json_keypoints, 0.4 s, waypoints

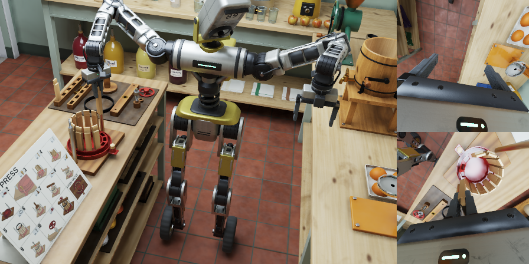R 201 -439 275, 0 0 -100, 81 -59 0, 13. L 366 424 427, 0 0 -100, 0 100 0, 110. Base. Camera 1664 251 1273, -79 -14 -60, -21 98 5
{"right": {"points": [201.3, -438.4, 395.2, 188.0, -429.2, 275.2, 214.8, -448.5, 275.2]}, "left": {"points": [366.2, 423.6, 546.6, 366.3, 488.6, 426.6, 366.2, 358.6, 426.7]}, "base": [0.0, 0.0, 0.000]}

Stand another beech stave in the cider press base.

{"right": {"points": [200.8, -438.2, 308.0, 193.0, -432.7, 188.0, 209.3, -444.4, 188.1]}, "left": {"points": [366.4, 423.6, 546.6, 366.4, 488.6, 426.6, 366.4, 358.6, 426.6]}, "base": [-0.6, 0.0, 0.000]}
